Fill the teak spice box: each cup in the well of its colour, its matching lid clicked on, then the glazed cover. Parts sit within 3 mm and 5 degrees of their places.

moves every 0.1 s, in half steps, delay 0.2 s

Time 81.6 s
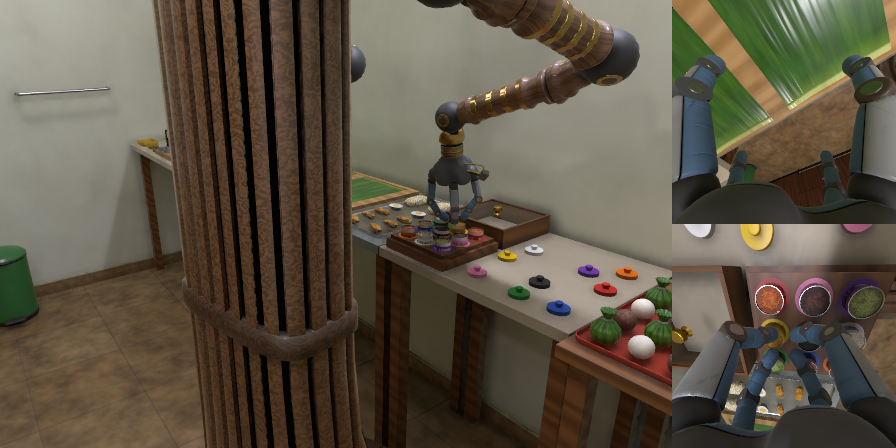C520 R582618603510599508402509517031t500475678i525500678m500525678r475500678e634509524 L460601741500600500571500430195t500610679i610500679m500390679r390500679e506515648

R530502399494500504500t500503499i495500498m500495498r505500498
R530504399494500504500t500497502i504500503m500504503r496500503
R532506399496500504500
R532506397496500504500
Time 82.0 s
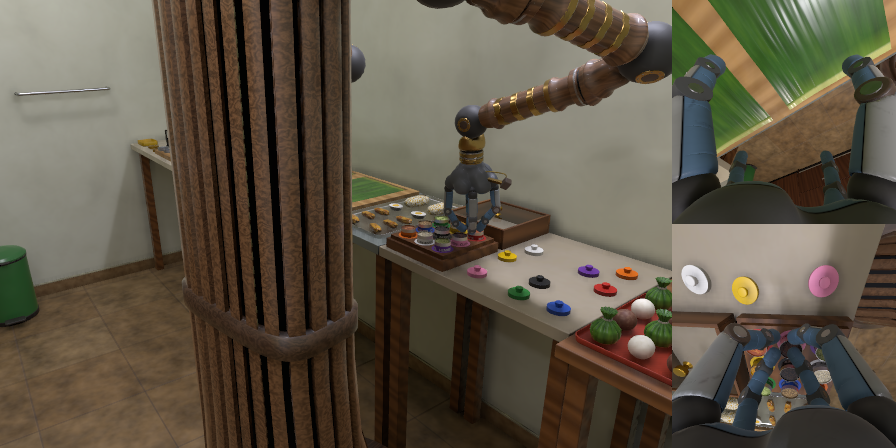C520 R589618581507600505402506516021t500479678i520500677m500520677r480500677e643506505 L460602741500600500571500430195t500610679i610500679m500390679r390500679e506515648

R530508397496500504500
R530508399496500504500e515474421
R532510401496500504500
R532510401496500504500
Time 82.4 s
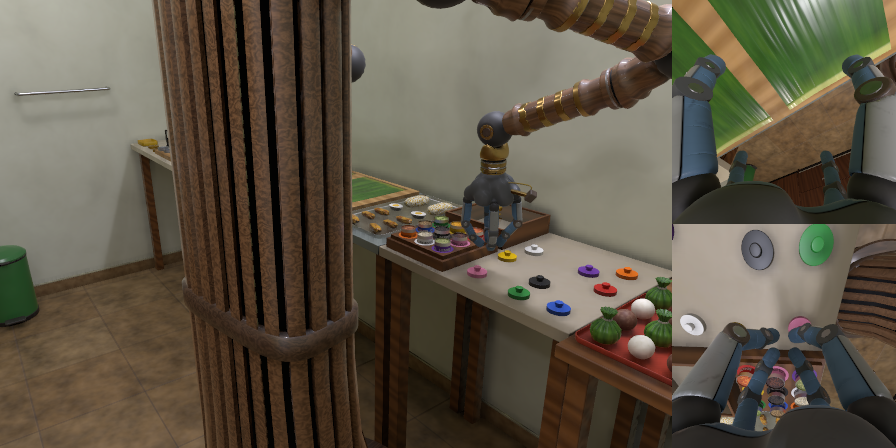C520 R596620559504600504401504516026t500477679i523500679m500523679r477500679e648503484 L460601741500600500571500430195t500610679i610500679m500390679r390500679e506515648

R530512403496500504500
R526514411
R519516431496500502500
R512516455496500502500
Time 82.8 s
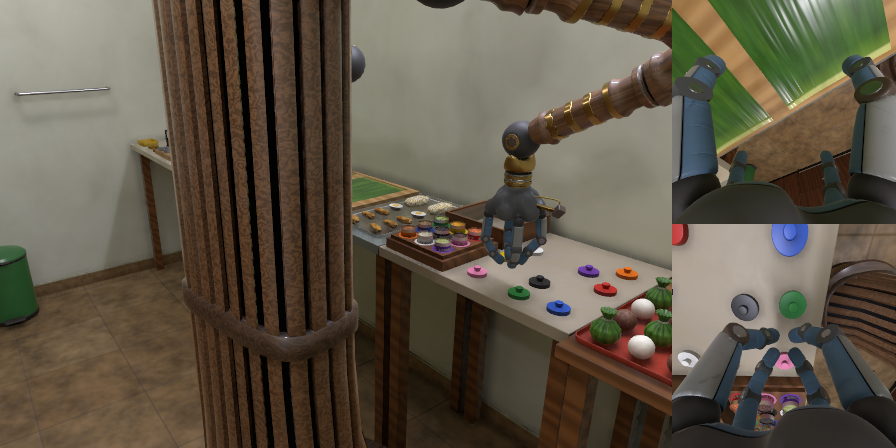C520 R602623537501600502401501516026t500477679i523500679m500523679r477500679e650497465 L460601741500600500571500430195t500610679i610500679m500390679r390500679e506515648

R505510480
R502502494
hold
hold
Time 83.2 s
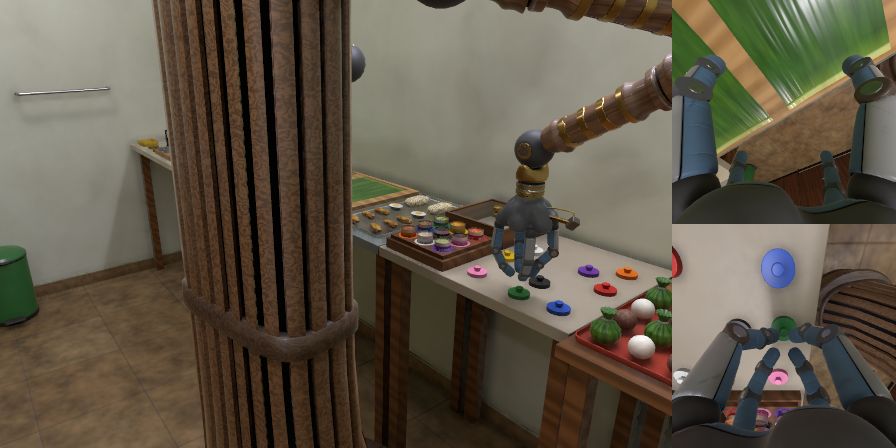C520 R605626529500600500401500516026t500477679i523500679m500523679r477500679e649495456 L460601741500600500571500430195t500610679i610500679m500390679r390500679e506515648

R498514498
R498530498
R498536498
R500534498
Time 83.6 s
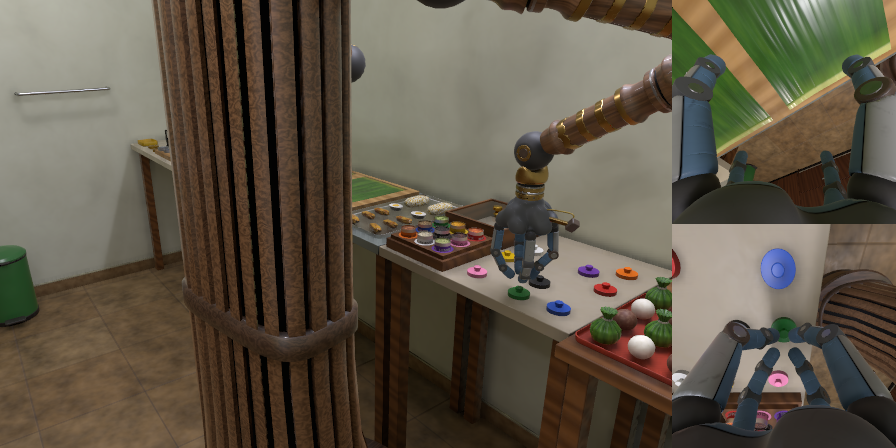C520 R605628529500600500401500516026t500477679i523500679m500523679r477500679e649496456 L460601741500600500571500430195t500610679i610500679m500390679r390500679e506515648

R498524500
R498516500t500502500i497500500m500497500r503500500
R500508498t500505500i495500500m500495500r505500500
Ri494500500m500494500r506500500
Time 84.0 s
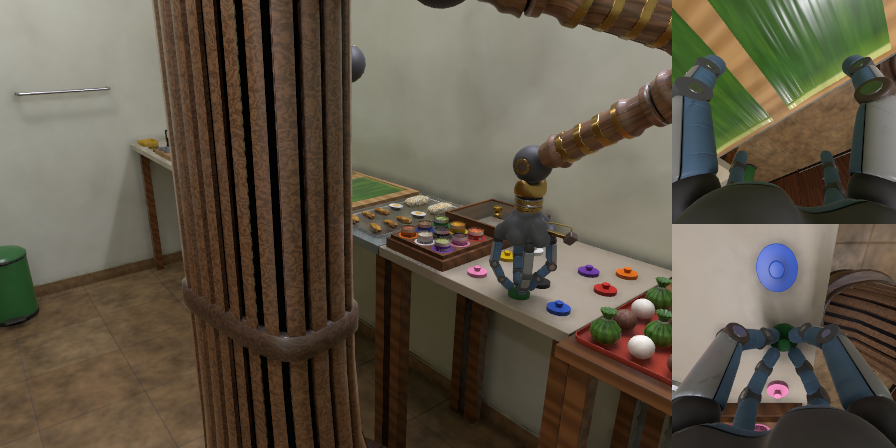C520 R604634529500600500401500516026t500477679i523500679m500523679r477500679e648502457 L460601741500600500571500430195t500610679i610500679m500390679r390500679e506515648

R498502498t500505500i494500500m500494500r506500500
Rt500505500i494500500m500494500r506500500
Rt500499500i499500500m500495500r503500500
R500504498t500503498i495500497m500495497r505500497
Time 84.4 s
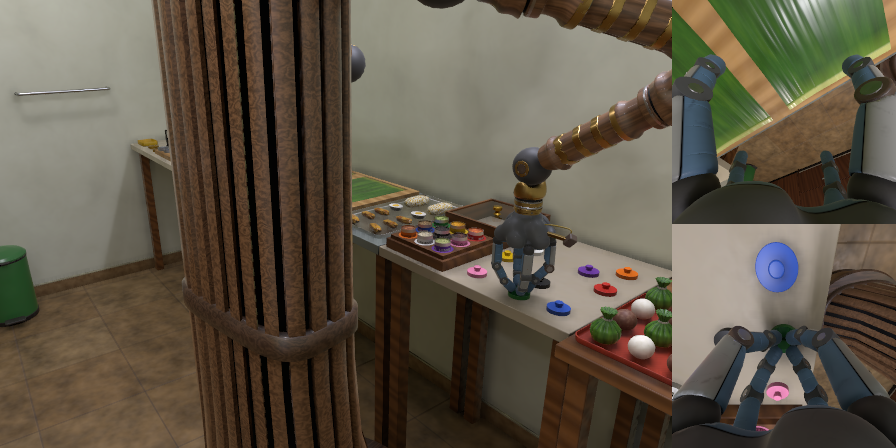C520 R604635529500600500401500516015t500482679i517500679m500517679r483500679e648502458 L460601741500600500571500430195t500610679i610500679m500390679r390500679e506515648

Rt500508495i487500492m500488492r513500492
Rt500514492i480500488m499482488r519501488
R500500498t500514492i479500487m499480488r521500487
R498486500
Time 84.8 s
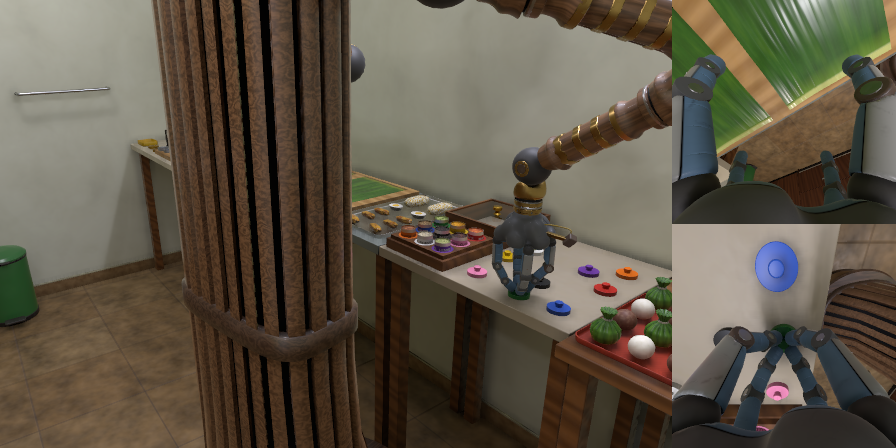C520 R604635529500600500401500516012t500483678i516500679m500515679r485500679e648502458 L460602741500600500571500430195t500610679i610500679m500390679r390500679e506515648

R496470508r520500488
R489458532
R480454557
R473458575
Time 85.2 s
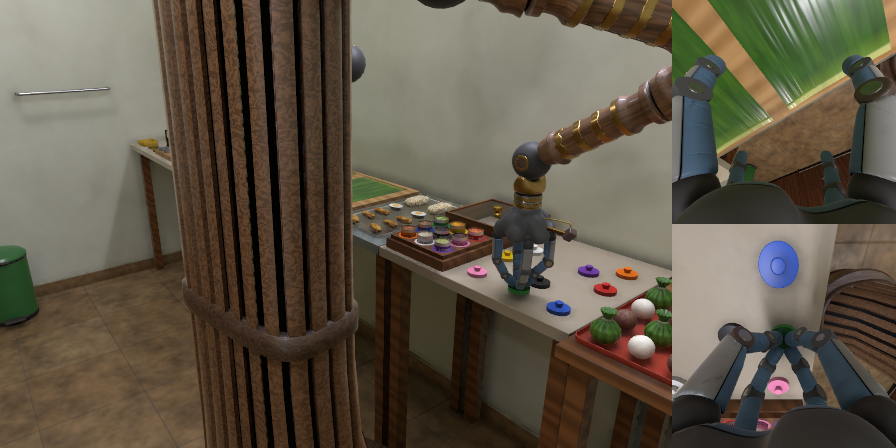C520 R604631531500600500401500516011t500484678i515500678m500514678r485500678e648501458 L460601740500600500571500430195t500610679i610500679m500390679r390500679e506515648

R470464587
R470468591
R470470591
R470474591
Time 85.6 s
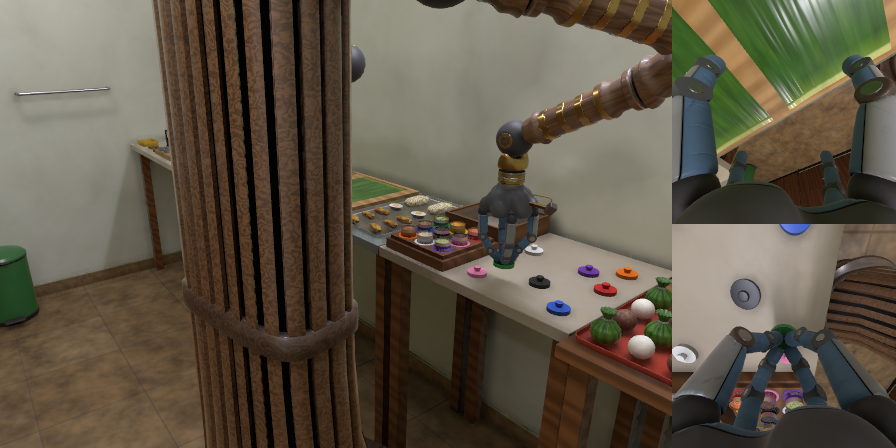C520 R599622549500600500401500516011t500484678i515500678m500514678r485500678e649500472 L460601741500600500571500430195t500610679i610500679m500390679r390500679e506515648

R470476593e488504593
R470478593e484504591
R470478593i480499488m500482489e480504587
R470480593e476506585
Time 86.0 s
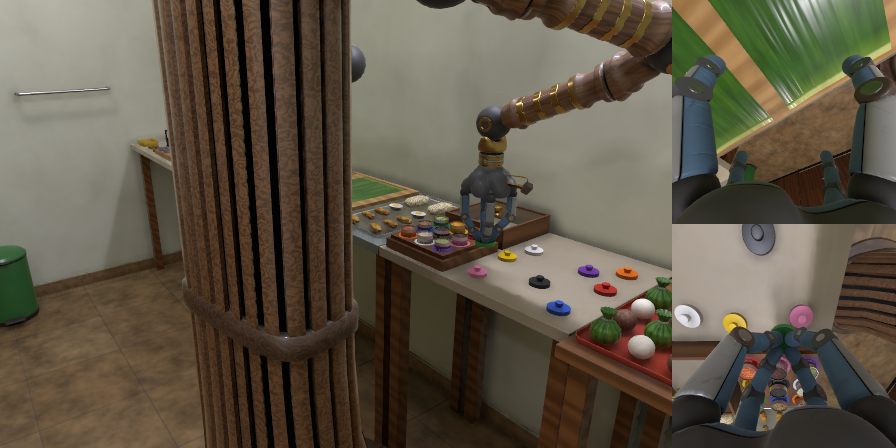C520 R592617570500600499401500516011t500484678i515500678m500514678r485500678e648501491 L460601741500600500571500430195t500610679i610500679m500390679r390500679e506515648

R472482593e472506585
R472484593e468506583
R470486593e463506582
R470488593e459508580
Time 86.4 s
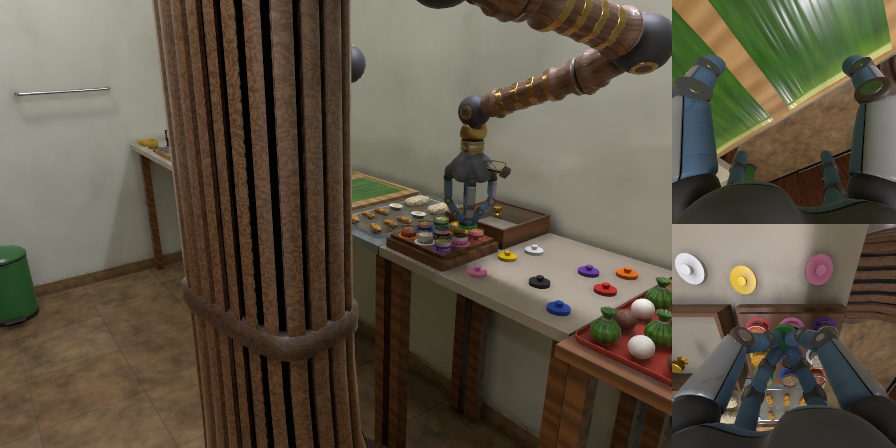C520 R585613594500600499401500516011t500484678i515500678m500514678r485500678e641502515 L460602741500600500571500430195t500610679i610500679m500390679r390500679e506515648

R470492593e455508578
R472496589e451508576
R473502581e451510568
R480510559e460514548
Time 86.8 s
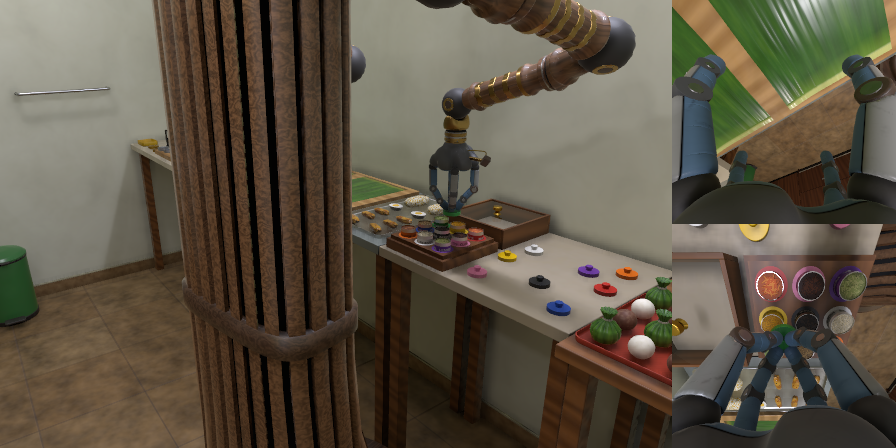C520 R578611615500600499401500516011t500484678i515500678m500514678r485500678e631504533 L460602741500600500571500430195t500610679i610500679m500390679r390500679e506515648

R489516534e471516529
R497510514e485510515
hold
hold
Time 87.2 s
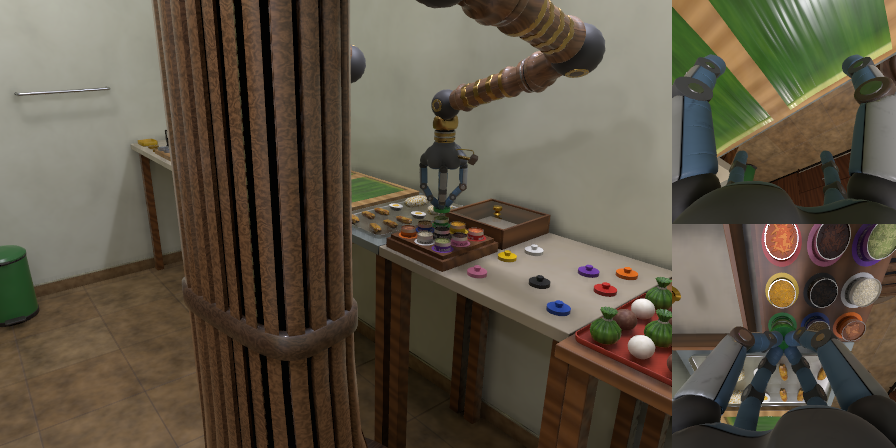C520 R575614625500600499401500516011t500484678i515500678m500514678r485500678e625506540 L460602741500600500571500430195t500610679i610500679m500390679r390500679e506515648

Ri480498488r520499488
R500502496
R500516496
R500528498
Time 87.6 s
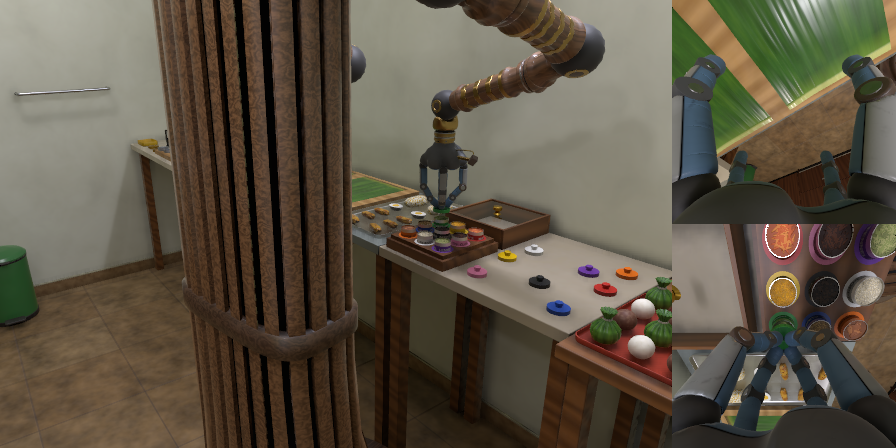C520 R576614625500600500401500516011t500484678i515500678m500514678r485500678e625506540 L460601741500600500571500430195t500610679i610500679m500390679r390500679e506515648

R500528498
R502522496
R500520496
R500520496
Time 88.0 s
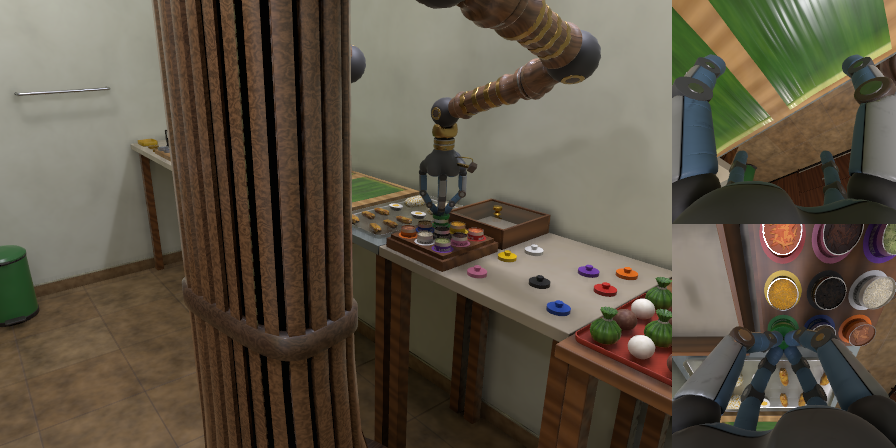C520 R575620625500600500401500516011t500484678i515500678m500514678r485500678e623509541 L460602741500600500571500430195t500610679i610500679m500390679r390500679e506515648

R500520496i480500488m500481488r520500488
R500526496
R500526496
Re490510506
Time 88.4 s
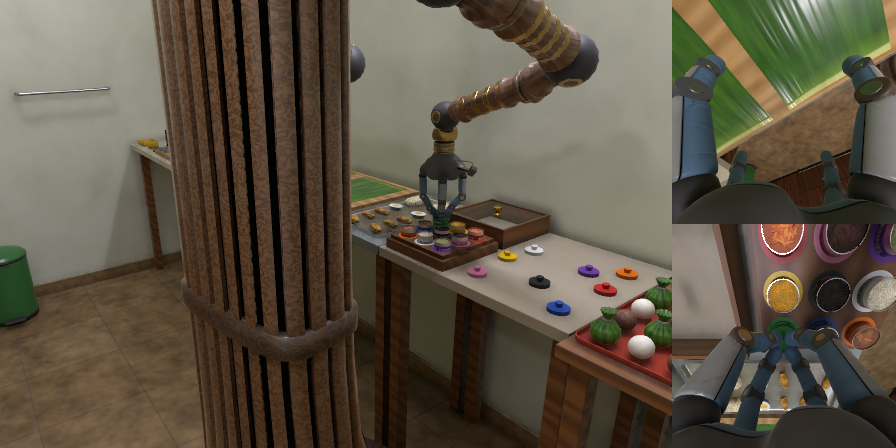C520 R576622625500600500401500516010t500484678i515500678m500514678r485500678e622511541 L460601740500600500571500430195t500610679i610500679m500390679r390500679e506515648

hold
hold
R500514496t500510495i484500492m500486492r515500492
R500506496t500503498i494500497m500495497r505500497
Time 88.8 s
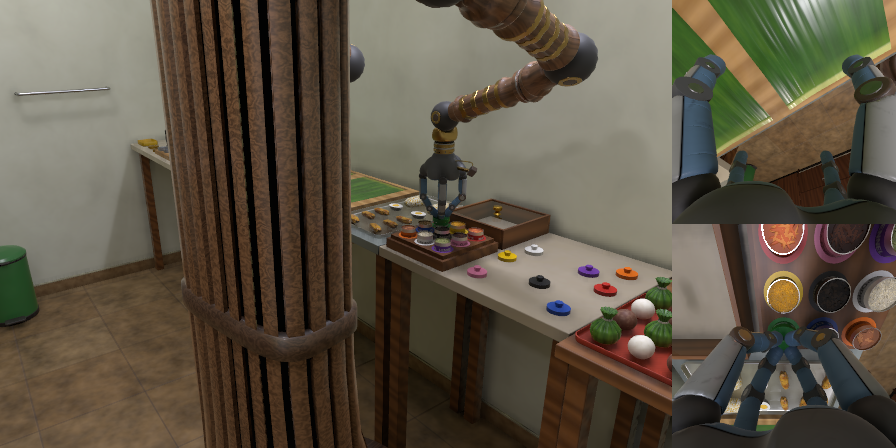C520 R576622625501600500401501516010t500484678i516500678m501514678r485500678e622510541 L460602740500600500571500430195t500610679i610500679m500390679r390500679e506515648

R500500496t500499500i501500500m500501500r499500500
R498494496t500499500i501500500m500501500
R498480494t500498500i502500500m500502500r498500500
R502468490t500498499i502500499m500502499r498500499
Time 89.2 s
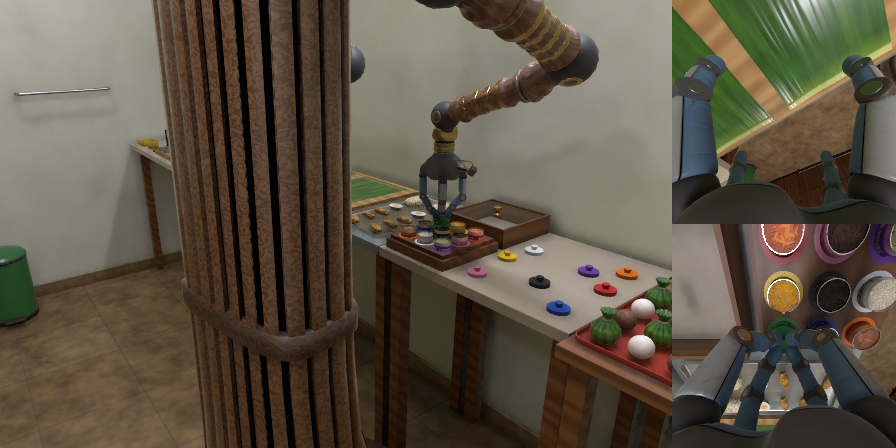C520 R576621625500600500401500516014t500482678i517500679m501515678r484500679e622510541 L460602741500600500571500430195t500610679i610500679m500390679r390500679e506515648

R511464472t500496499i504500499m500504499r496500499e521478485
R518470447t500497500i504500500m500505500r495500500e535480464
R529480425m500505501e546486442
R536488410t500499501i502500501r497500501e549488430
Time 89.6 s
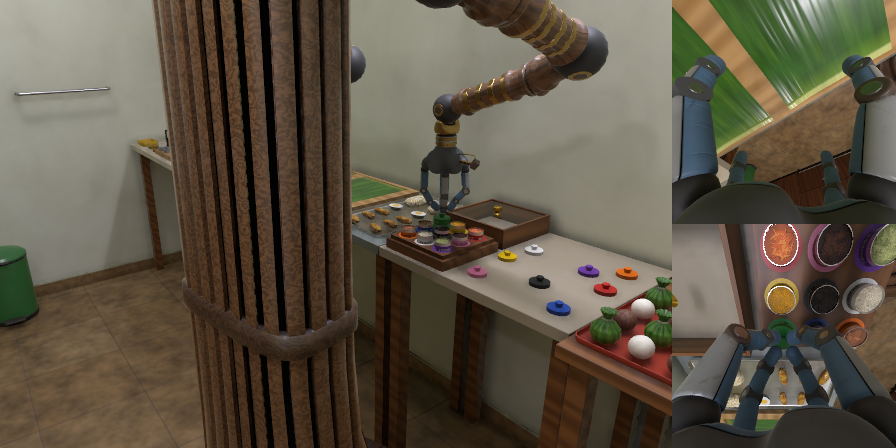C520 R577615621501600500401501516019t500479678i520500678m501518678r481500678e626507538 L460602741500600500571500430195t500610679i610500679m500390679r390500679e506515648

R538494404e547490424
R538498402e543490422
R538502402e539492420
R536504402e535492418
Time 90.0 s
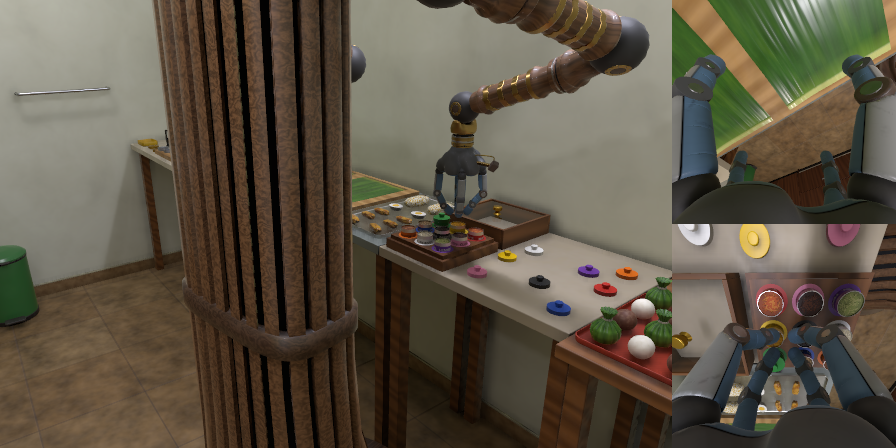C520 R586613599500600501401500516025t500477679i522500679m501522678r478500678e639503518 L460601741500600500571500430195t500610679i610500679m500390679r390500679e506515648

R538506402e530490417
R538506402e526488417
R538508402e522490415
R538508402e518488415
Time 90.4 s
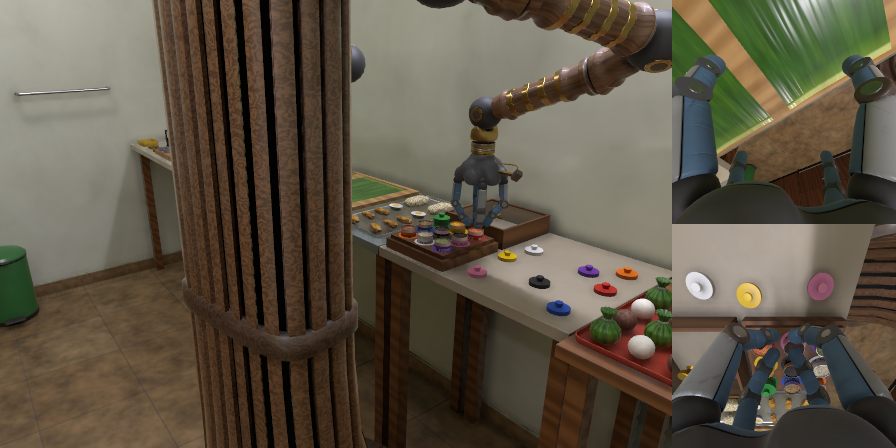C520 R593614581500600501401500516025t500477679i522500679m501522678r478500679e645501503 L460601741500600500571500430195t500610679i610500679m500390679r390500679e506515648

R538508404e516482415
R538510404e510484415
R536512402e506484414
R536512402e504478414
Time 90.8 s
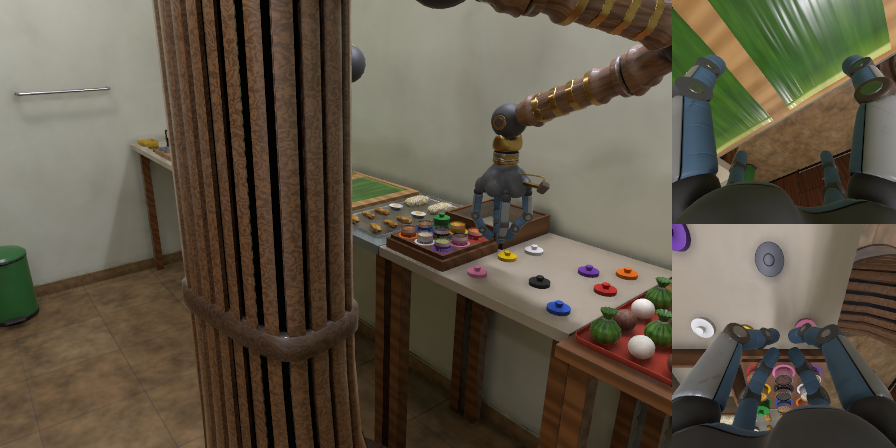C520 R601616559500600500401500516025t500477679i522500679m501522678r478500679e650498483 L460601741500600500571500430195t500610679i610500679m500390679r390500679e506515648

R536512402
R538514404
R538514406
R536516406
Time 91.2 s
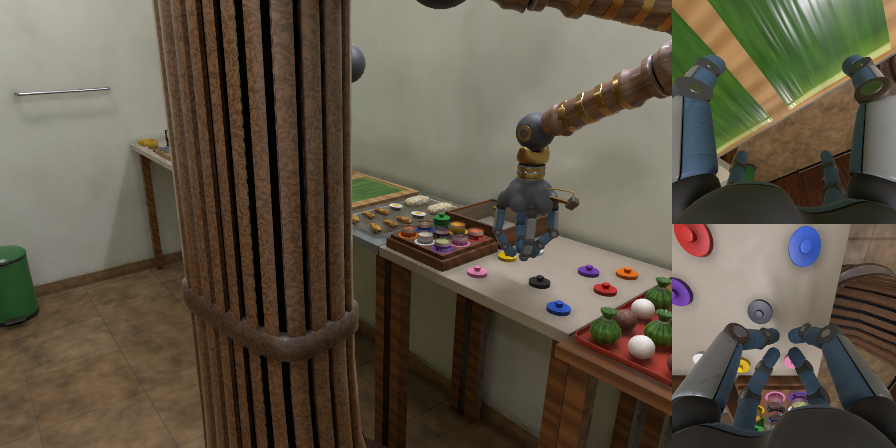C520 R609619538500600500401500516025t500477679i522500679m501522678r478500679e650493462 L460601741500600500571500430195t500610679i610500679m500390679r390500679e506515648

R534518408e476500401
R530518415e468514403
R523518435e469522425
R516516457e474524445
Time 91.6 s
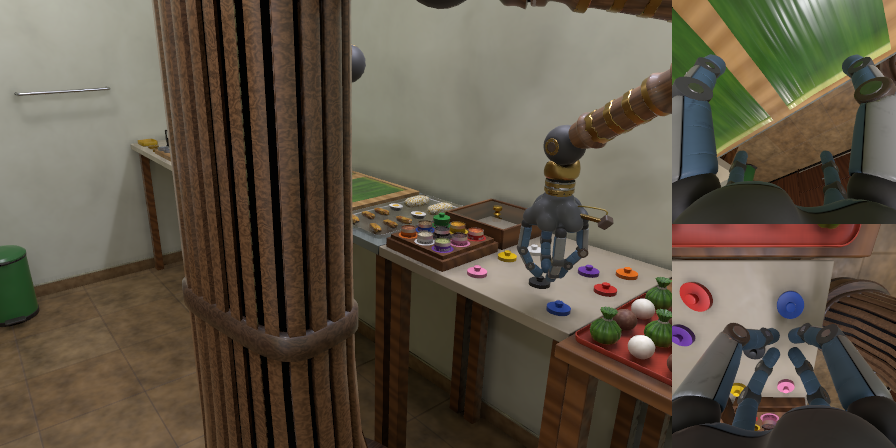C520 R617623518500600500401500516025t500477679i522500679m501522678r478500679e647490441 L460601741500600500571500430195t500610679i610500679m500390679r390500679e506515648

R507510480e485518471
Re496510494
hold
hold
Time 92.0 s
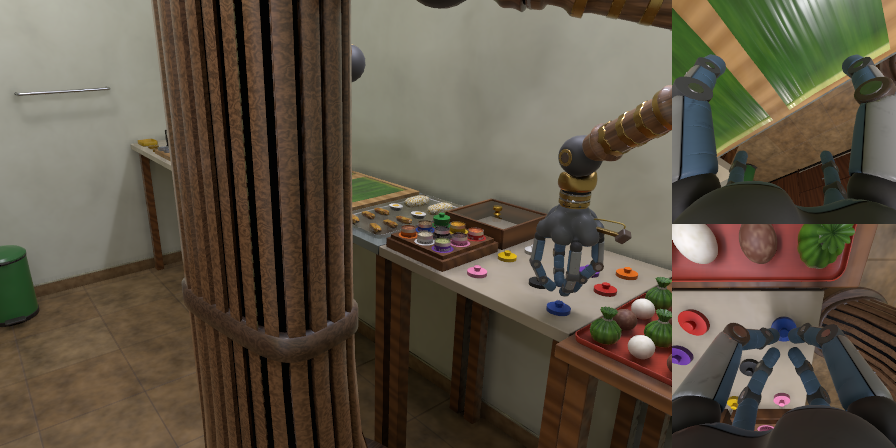C520 R621626510500600500401500516025t500477679i522500679m501522678r478500679e641494428 L460601740500600500571500430195t500610679i610500679m500390679r390500679e506515648

hold
hold
R498514498
R498530498
R498536500
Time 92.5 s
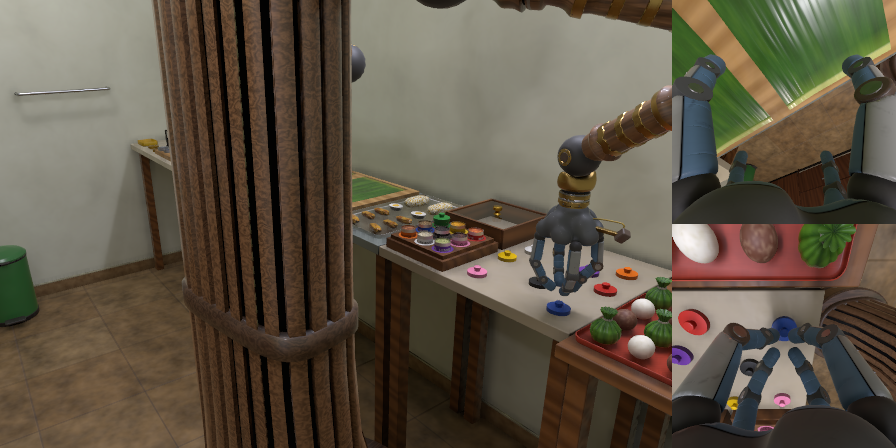C520 R621626511500600500401500516025t500477679i522500679m501522678r478500679e640495428 L460601740500600500571500430195t500610679i610500679m500390679r390500679e506515648

R498532500
R498524498
R498516498t500502500i498500500m499498500r502500500
R498508498t500505500i495500500m499496500r504500500
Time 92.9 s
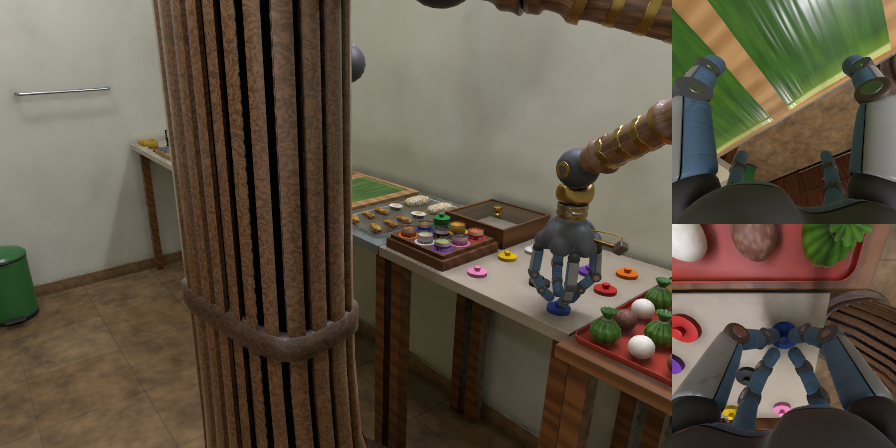C520 R621633511500600500401500516025t500477679i522500679m501522678r478500679e640500429 L460601741500600500571500430195t500610679i610500679m500390679r390500679e506515648

R498502498
Rt500505500i495500500m500495500r505500500e496510498
R498502500t500505500i495500500m500495500r505500500e492516492
Rt500505500i495500500m500495500r505500500e494514494
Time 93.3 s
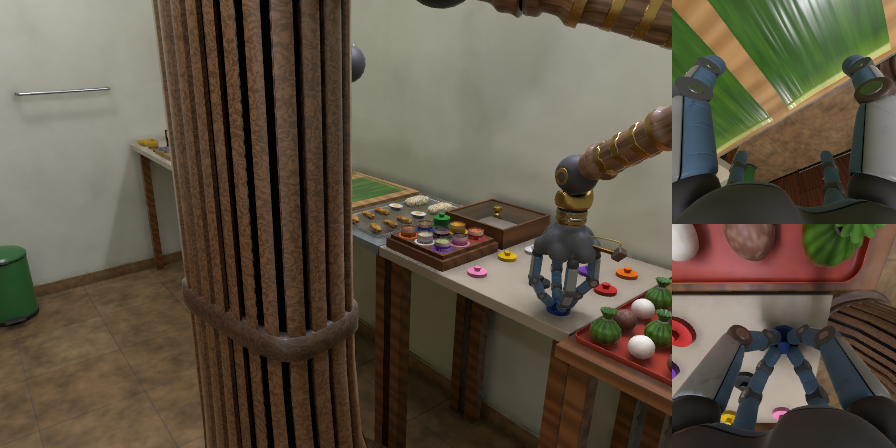C520 R620635510500600500401500516018t500481679i519500679m500519679r480500679e639502429 L460601740500600500571500430195t500610679i610500679m500390679r390500679e506515648

Rt500501500i499500500m500499500r501500500
Rt500505496i492500495m500492495r508500495
Rt500510493i485500490m500484490r516500490
R498500498t500514491i480500487m500479487r521500487
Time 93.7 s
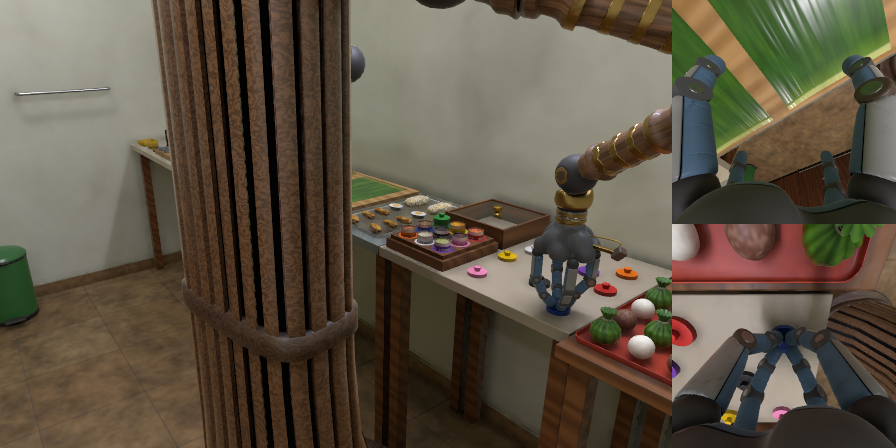C520 R620635511500600500401500516014t500484680i516500680m500517680r483500680e638504428 L460601740500600500571500430195t500610679i610500679m500390679r390500679e506515648

R496488502
R490474510
R477468535m499481488
R465468562
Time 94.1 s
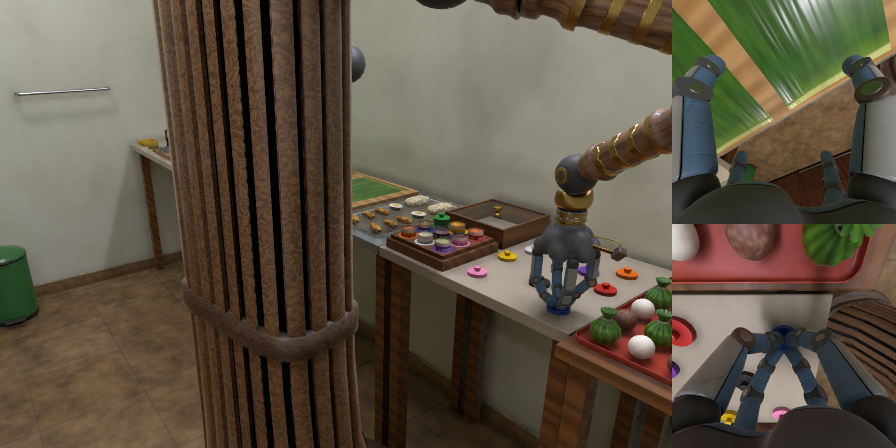C520 R620634511500600500401500516011t500485678i514500678m500515678r484500678e638503428 L460601741500600500571500430195t500610679i610500679m500390679r390500679e506515648

R453472580
R450474588
R448474590
R446476588
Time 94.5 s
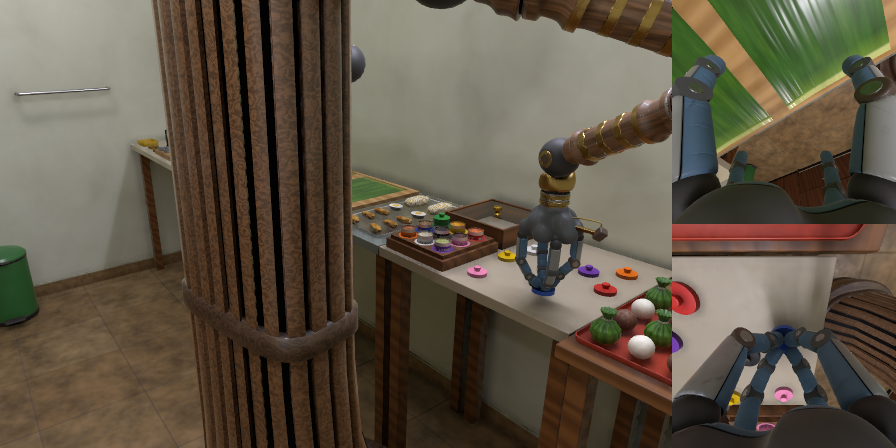C520 R614628523500600500401500516011t500485678i514500678m500515678r484500678e641505437 L460601740500600500571500430195t500610679i610500679m500390679r390500679e506515648

R448480588
R448482590
R448480590
R448480590
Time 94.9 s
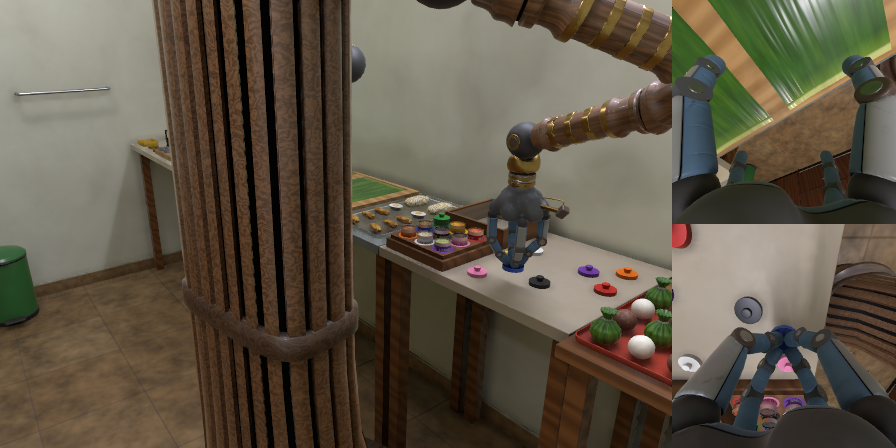C520 R601622546500600500401500516011t500485678i514500678m500515678r484500678e644514462 L460601741500600500571500430195t500610679i610500679m500390679r390500679e506515648

R448482590
R448484588
R448484588
R448484588
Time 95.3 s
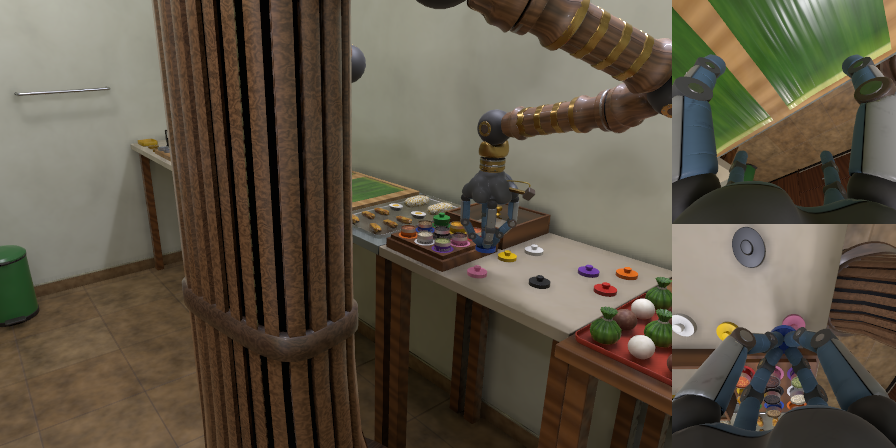C520 R591619564500600499401500516011t500485678i514500678m500515678r484500678e643519478 L460601741500600500571500430195t500610679i610500679m500390679r390500679e506515648

R448486590
R450486590
R448488588
R450488588e460500594
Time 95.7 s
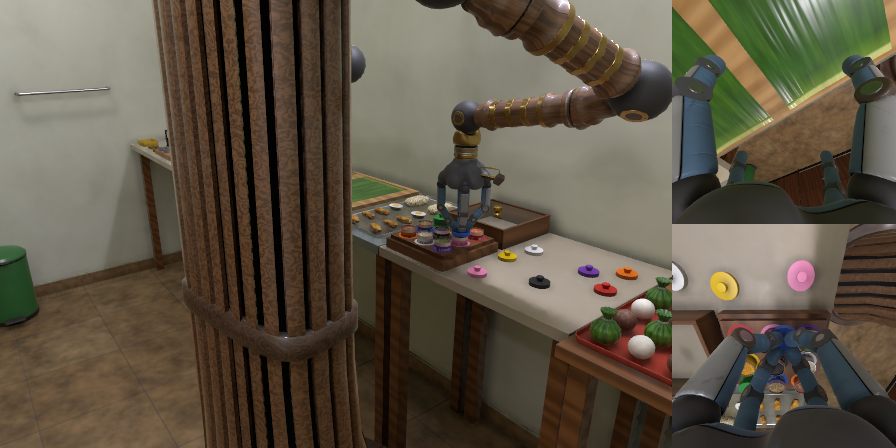C520 R580616584500600499401501516011t500485678i514500678m500515678r484500678e637523501 L460602741500600500571500430195t500610679i610500679m500390679r390500679e506515648

R452490586e458496590
R453492582e455498582
R463498562e463502562
R476504539e474502539
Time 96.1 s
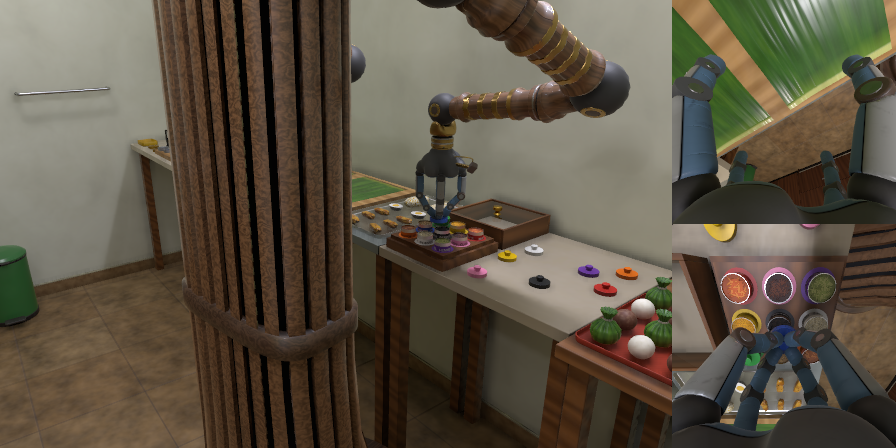C520 R568614604500600499401501516011t500485678i514500678m500515678r484500678e628524522 L460602741500600500571500430195t500610679i610500679m500390679r390500679e506515648

R491504516
R498500502
hold
hold
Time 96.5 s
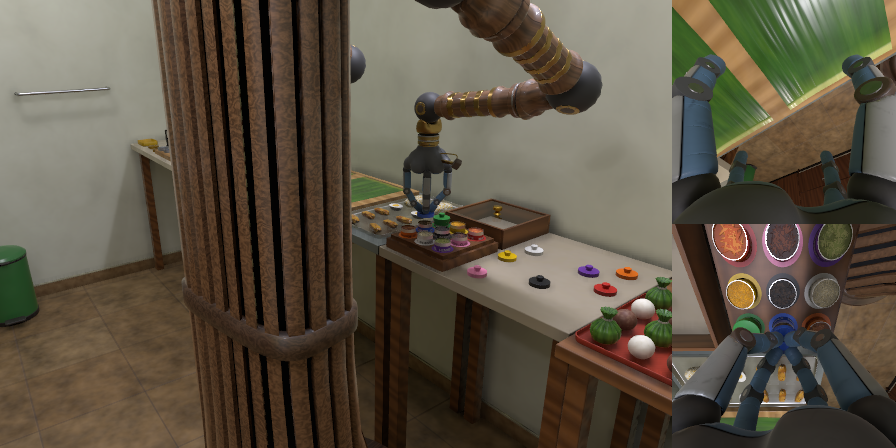C520 R562614615500600499401501516011t500485678i514500678m500515678r484500678e622524532 L460602741500600500571500430195t500610679i610500679m500390679r390500679e507515648

hold
hold
R500514498
R500528498
